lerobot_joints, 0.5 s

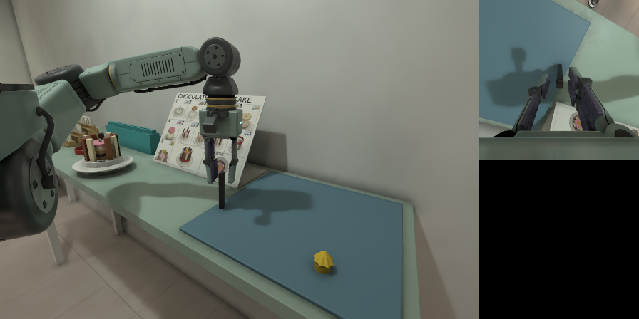R joints -46 103 70 126 67 98 88, 564 -120 100, 0 0 -100, -14 99 0, 34. Torso joints 619. Base. Camera 129 -324 295, 89 33 -32, 35 -94 2
{"j1.pos": -46.3, "j2.pos": 103.0, "j3.pos": 69.7, "j4.pos": 125.7, "j5.pos": 67.5, "j6.pos": 98.2, "j7.pos": 88.3, "grip.pos": 28, "t1.pos": 619.0, "forward.pos": 0.0, "left.pos": 0.0, "turn_left.pos": 0.0}

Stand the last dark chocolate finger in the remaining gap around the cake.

{"j1.pos": -46.6, "j2.pos": 103.1, "j3.pos": 69.5, "j4.pos": 125.7, "j5.pos": 67.4, "j6.pos": 98.3, "j7.pos": 88.2, "grip.pos": 8, "t1.pos": 619.0, "forward.pos": 0.0, "left.pos": 0.0, "turn_left.pos": 0.0}
